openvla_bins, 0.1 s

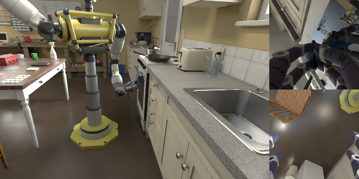R -863 -395 657, -3 93 38, 79 -21 57, 202, tips 29 -117 235, 29 116 235, -29 116 235, -29 -116 235. L 25 -71 1804, 69 -37 -63, 69 6 72, 0, tips 29 7 235, 29 -11 236, -29 -10 236, -29 15 236. Camera 1246, 3 -93 -38

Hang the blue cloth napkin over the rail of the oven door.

128 128 128 128 128 128 255 128 128 128 128 128 128 128 128 128 128 128 128 123 126 126 123 129 134 0 128 128 128 128 128 128 128 128 128 128 128 128
